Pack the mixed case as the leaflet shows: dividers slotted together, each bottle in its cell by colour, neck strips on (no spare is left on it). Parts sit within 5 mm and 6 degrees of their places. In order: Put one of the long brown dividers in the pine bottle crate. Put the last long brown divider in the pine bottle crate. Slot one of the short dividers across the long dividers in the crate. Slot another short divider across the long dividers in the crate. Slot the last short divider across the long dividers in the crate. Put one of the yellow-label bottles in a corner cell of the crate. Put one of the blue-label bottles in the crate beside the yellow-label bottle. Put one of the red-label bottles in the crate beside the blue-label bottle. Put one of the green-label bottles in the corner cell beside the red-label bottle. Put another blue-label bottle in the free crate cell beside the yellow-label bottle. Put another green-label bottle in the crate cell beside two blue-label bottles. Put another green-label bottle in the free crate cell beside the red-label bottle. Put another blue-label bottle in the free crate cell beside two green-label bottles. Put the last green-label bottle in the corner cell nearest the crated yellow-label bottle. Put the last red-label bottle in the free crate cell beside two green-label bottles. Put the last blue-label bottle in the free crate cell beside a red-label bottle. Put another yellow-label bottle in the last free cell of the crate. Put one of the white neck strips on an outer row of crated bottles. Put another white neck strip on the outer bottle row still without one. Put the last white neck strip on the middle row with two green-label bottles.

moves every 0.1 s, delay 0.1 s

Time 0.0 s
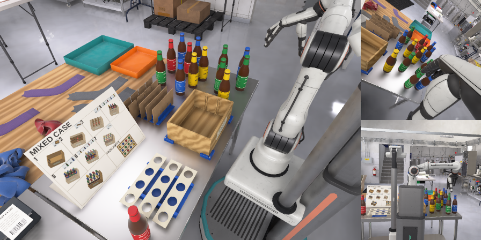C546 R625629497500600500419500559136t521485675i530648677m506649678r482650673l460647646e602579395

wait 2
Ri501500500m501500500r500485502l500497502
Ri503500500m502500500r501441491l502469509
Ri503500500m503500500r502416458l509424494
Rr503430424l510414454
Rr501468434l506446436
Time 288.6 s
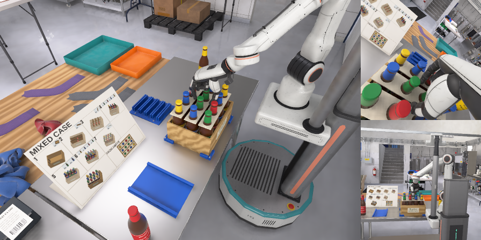C546 R528664445498600503412497548039t521525677i522607678m509564589r486561579l469559572e642550468

Rm500499508r500497509l501497508
R500499500499500499500m500500509r500499506l500499505
R499497499498499498500m500499508r500500505l501500504
R499496499498499498500r500500503l501500502
Rm500500503r500500503l501500502
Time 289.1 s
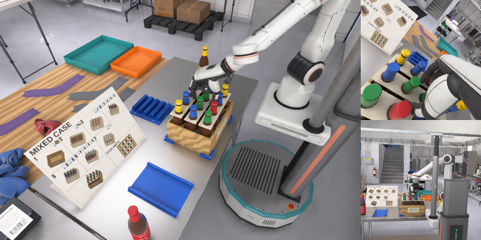C546 R528664445499600501412499548041t521524677i522609679m509562602r486558589l469557580e642550468

Rt500501500r500500503l500500502
Rr500499502l500500502
Rt500507500i499493500r500499502l501499502
Rt500512500i499488500
Rt500513500i500487500
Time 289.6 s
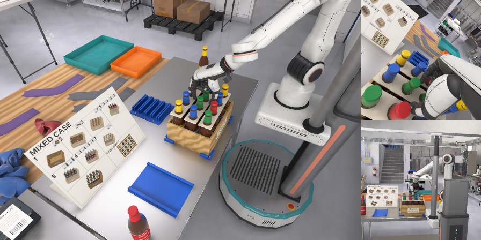C546 R528663444500600500412500547035t521528677i521605679m509562605r486557594l470556584e642550468

Rt500511500i501486500
Rt500510500i500492500
Rt500503500i500494500
Rt500504500
Rt500502499i500495498m499500499r500500499
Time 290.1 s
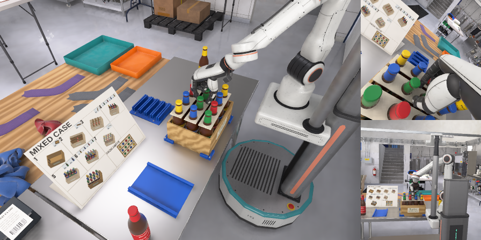C546 R528663444500600500412500547012t521542677i522590679m509562605r486557594l470555584e642550468

R500501500t500502500i500499499m499500500r499500500
R500504500r499500500
R501506501m500500501r500500501
R501506501r501500500
R501504501
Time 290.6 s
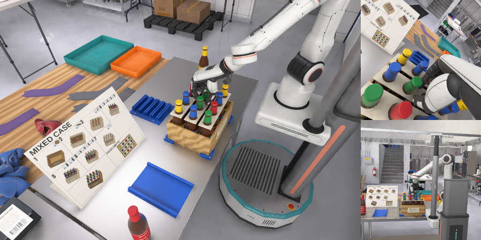C546 R528666444500600500412500547010t521544677i522587678m509562606r486557594l470555584e641550467

R501502501
hold
Rr499500501
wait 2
R501489501t500495500i499507501
R501475501t500489500i499512501
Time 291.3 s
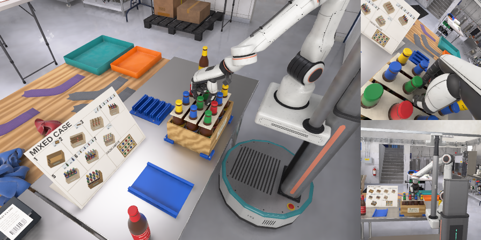C546 R527666444500600501412500547010t521544677i522588678m509562606r486557593l470555584e640550467

R501461501t500484500i499517500
R502455500t500501500i500500499
R509455496t500500499i500500499
R518460491t500497500i500503500
R526463487t500487500i500512500
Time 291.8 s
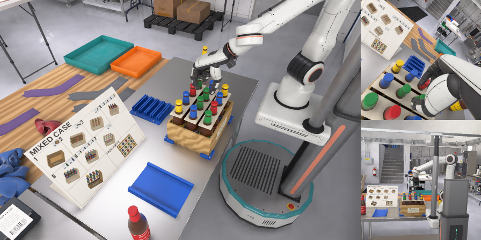C546 R529646444500600500412499547022t521536677i522598678m509562606r486557594l470555585e650550471

R529465485t500485500i500514500
R525472487
R519480490
R510489495
hold
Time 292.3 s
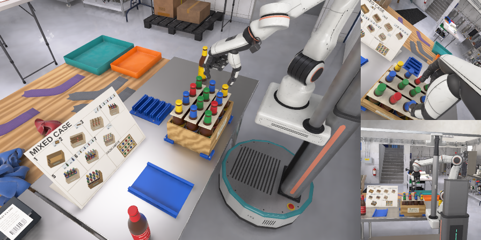C546 R542630437499600501412499548047t521520676i522613678m509562606r486557594l470555585e660552479

hold
hold
hold
hold
hold
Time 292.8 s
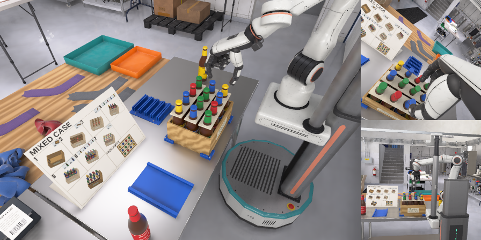C546 R542629436500600500412500547047t521519676i522613678m509562606r486557594l470555585e660552479

hold
hold
hold
hold
hold
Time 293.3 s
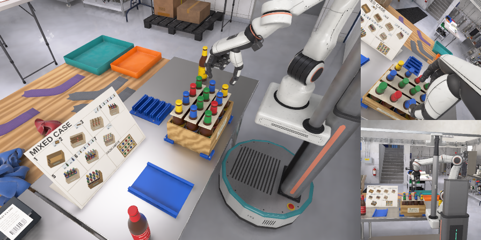C546 R542629436500600500412500547047t521519676i522613678m509562606r486557594l470555585e660552479

done
